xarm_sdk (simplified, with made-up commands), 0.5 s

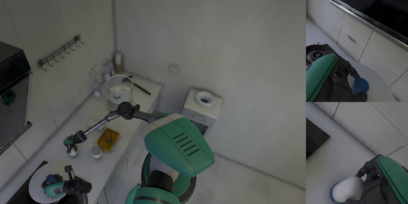R 646 -134 87, -1 0 -100, 99 -16 -1, 30, tips 15 15 125, 15 75 126, 7 44 74, -10 40 66, -21 39 60. L 544 167 345, 63 -52 -58, -63 -77 -1, 17, tips 16 -25 124, 15 -69 126, 6 -45 63, -10 -43 56, -22 -42 51. Base. Camera 70 460 1366, 7 -68 -73, -97 -21 11
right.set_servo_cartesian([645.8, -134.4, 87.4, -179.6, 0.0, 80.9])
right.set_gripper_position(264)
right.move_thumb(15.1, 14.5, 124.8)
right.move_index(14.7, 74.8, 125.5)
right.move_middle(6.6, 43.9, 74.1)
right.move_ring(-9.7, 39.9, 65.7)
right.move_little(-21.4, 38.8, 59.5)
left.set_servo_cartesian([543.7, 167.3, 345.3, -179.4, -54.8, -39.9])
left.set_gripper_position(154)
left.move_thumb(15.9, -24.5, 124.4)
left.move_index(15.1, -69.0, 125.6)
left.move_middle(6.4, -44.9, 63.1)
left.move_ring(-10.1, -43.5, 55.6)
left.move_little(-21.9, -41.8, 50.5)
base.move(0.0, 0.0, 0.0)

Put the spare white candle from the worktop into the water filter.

right.set_servo_cartesian([645.5, -134.2, 87.4, -179.6, 0.0, 80.9])
right.set_gripper_position(105)
right.move_thumb(19.2, 60.2, 108.2)
right.move_index(21.8, 31.2, 106.4)
right.move_middle(6.6, 43.9, 71.1)
right.move_ring(-9.7, 39.9, 62.7)
right.move_little(-20.4, 38.8, 56.5)
left.set_servo_cartesian([543.4, 167.2, 345.7, -179.4, -54.8, -39.9])
left.set_gripper_position(21)
left.move_thumb(16.9, -42.5, 119.4)
left.move_index(17.3, -52.6, 121.4)
left.move_ring(-10.3, -43.7, 55.4)
left.move_little(-21.3, -41.3, 50.8)
base.move(0.0, 0.1, 0.0)
